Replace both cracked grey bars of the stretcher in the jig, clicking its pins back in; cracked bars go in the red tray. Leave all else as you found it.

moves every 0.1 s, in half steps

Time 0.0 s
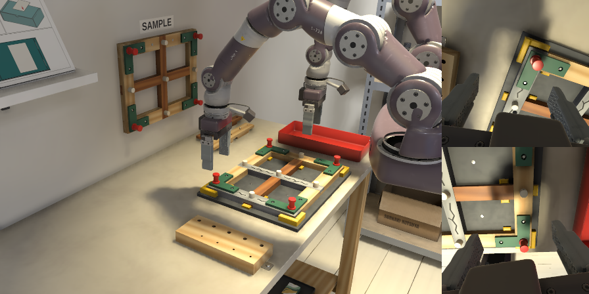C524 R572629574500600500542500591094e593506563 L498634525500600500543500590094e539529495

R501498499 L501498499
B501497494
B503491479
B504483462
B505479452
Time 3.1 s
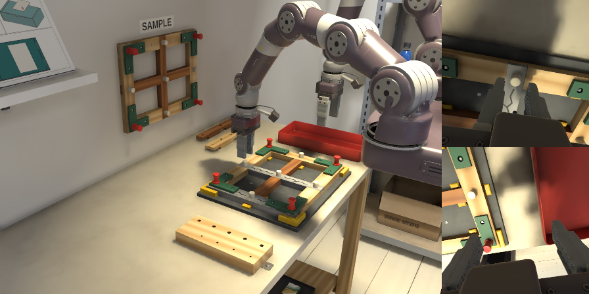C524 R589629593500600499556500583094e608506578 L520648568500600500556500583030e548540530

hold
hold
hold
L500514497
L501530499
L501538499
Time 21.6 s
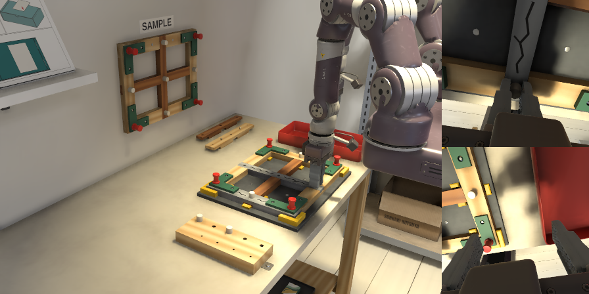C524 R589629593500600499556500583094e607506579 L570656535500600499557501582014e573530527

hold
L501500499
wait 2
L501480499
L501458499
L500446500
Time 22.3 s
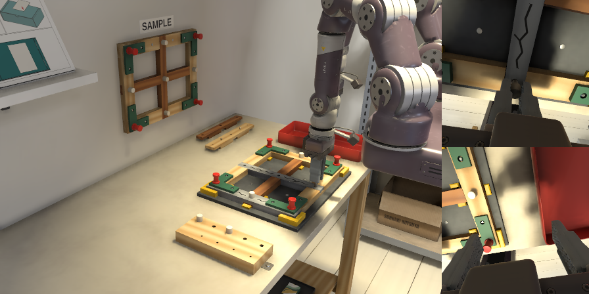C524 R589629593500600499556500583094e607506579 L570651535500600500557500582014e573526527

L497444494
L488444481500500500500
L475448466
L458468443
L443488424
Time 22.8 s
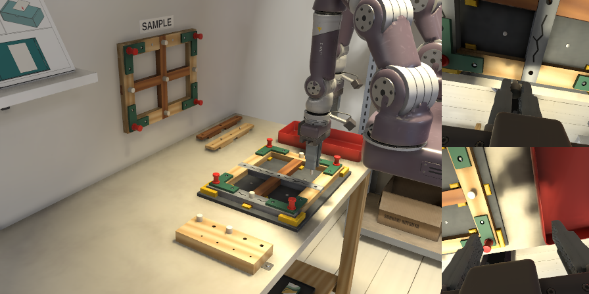C524 R589629593500600499556500583094e607506579 L563639527500600500557500582014e568513521

L436500414
L435504410
L435506410
L436508411500500500500
Re499500501 L439508412e443510424
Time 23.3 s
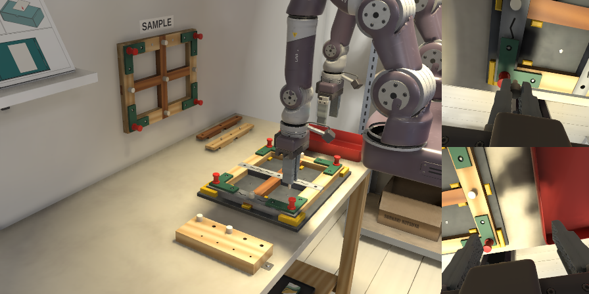C524 R589629593500600499556500583094e607506579 L546639507500600500557500582014e552513502

L440506413e444508426
L437504416e447508429
L435504416e450508426
Re499502501 L432502416500498500500e470510420
L430500417
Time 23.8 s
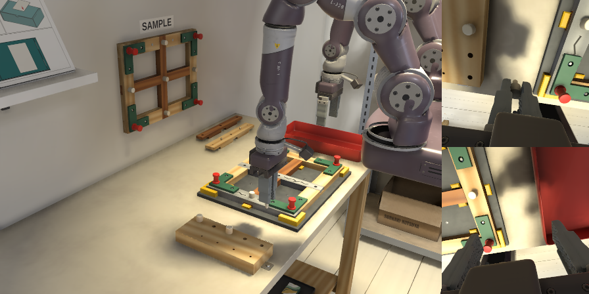C524 R588629593500600499556500583094e607506579 L527640483501600500556499583014e540515482

L432506419
L439514423
L457532444
L476542470
L492530489
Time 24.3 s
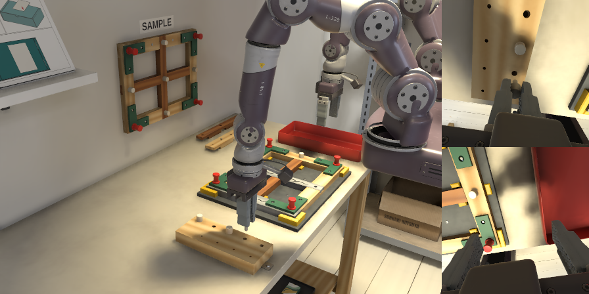C524 R588629592500600500556500583094e607506579 L515648469501600500556500583014e533522470

L500510497
hold
hold
L503506500
L501516501
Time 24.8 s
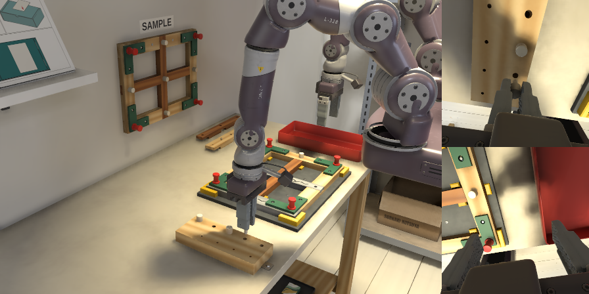C524 R589629592500600500556500583094e607506579 L515649469500600500556500583014e532524469

L501524501
L501528499
L501530499
L503526500
L503516500
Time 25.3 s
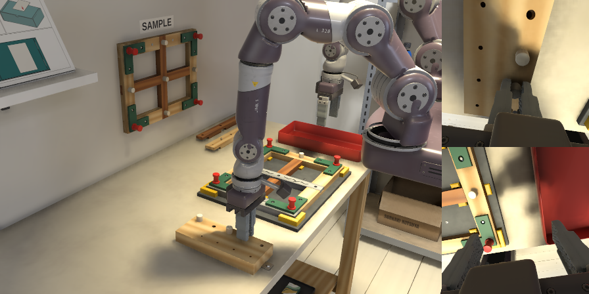C524 R588629592500600500556500583094e607506579 L515657469500600500556500583014e528530469

hold
hold
hold
L503500500500500500516
hold
hold
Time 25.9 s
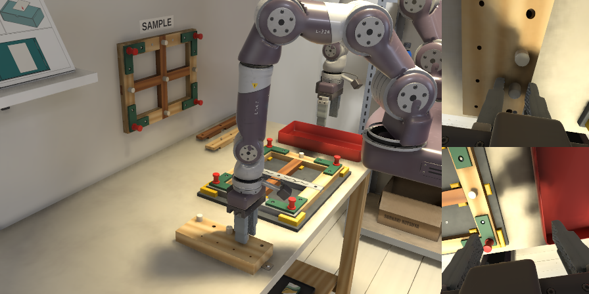C524 R588629592500600500556500583094e607506579 L515657470500600500556500583030e528531470

hold
L500494500
L500474500
L503454506
L507446524
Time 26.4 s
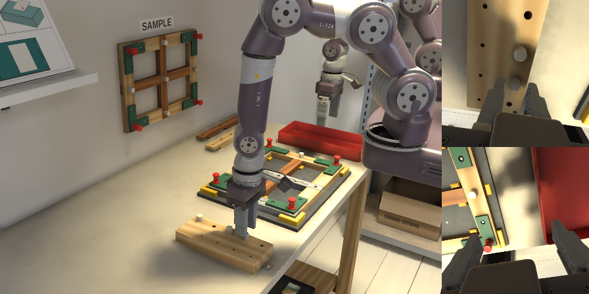C524 R588629592501600500556500583094e607506579 L515651470500600500556500583030e530527470

L509450547
L513470577
L516492599
L518504611
L520506612
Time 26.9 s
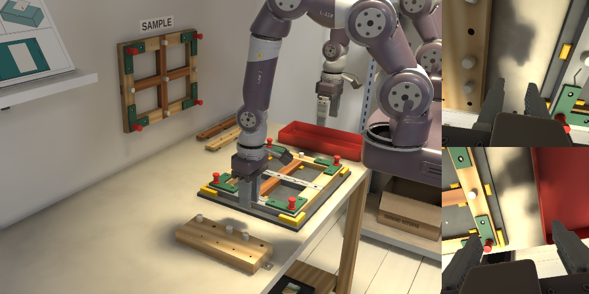C524 R588629593501600500556500583094e607506579 L519646493500600499556501583030e535522486

L520506612
L520508609
L516506596
L513504577
L508502543
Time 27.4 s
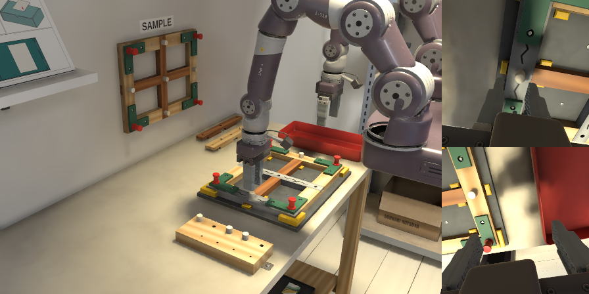C524 R589629593500600499556500583094e607506579 L523648517500600499556501583030e541525504

L504502516
hold
hold
hold
hold
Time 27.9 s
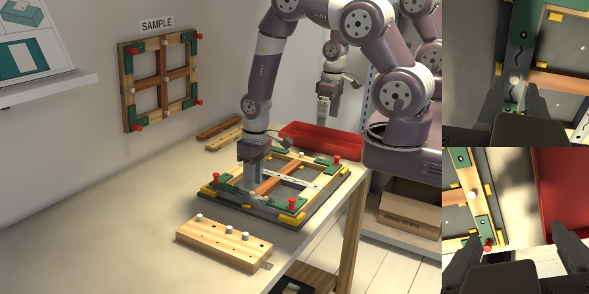C524 R589629592500600499556500583094e607506579 L523648518500600500556500583030e541525505

L500514500
L499532499
L499538499
L500534497
L501520499
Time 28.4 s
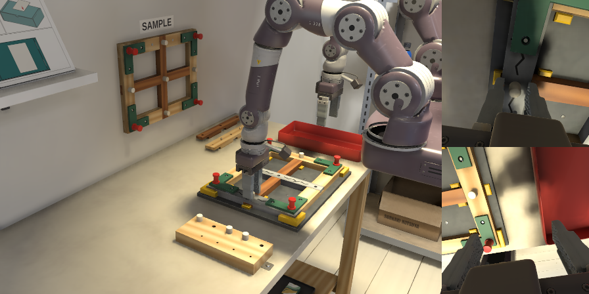C524 R588629593500600499556500583094e607506579 L522656518501600500556500583030e538531507

hold
hold
L501498499501500501470
hold
hold
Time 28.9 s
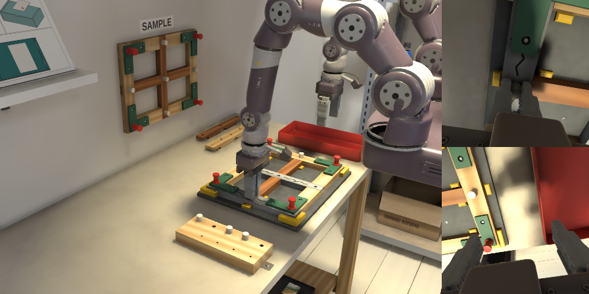C524 R589629593500600499556500583094e607506579 L522656518500600500556500583014e538532507

hold
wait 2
L501478499
L501458499
L501446499
L499446496
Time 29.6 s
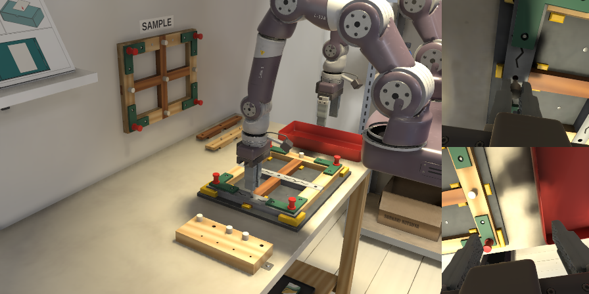C524 R589629592500600499556500583094e607506579 L522648518499600501556500583014e541526505

L489448483
L478454466
L461478443
L449502424
L443518416
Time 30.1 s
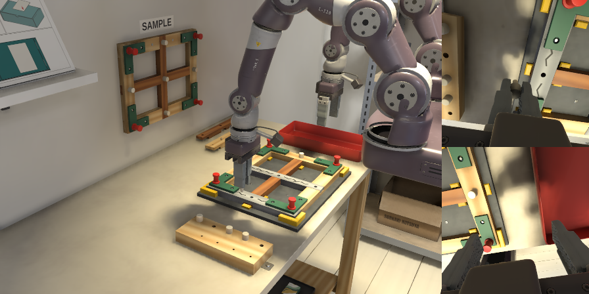C524 R589629593500600499556500583094e607506579 L513642505500600501556499583014e539520495

L442522414
L443522413
L444520417
L451518427
L464514443
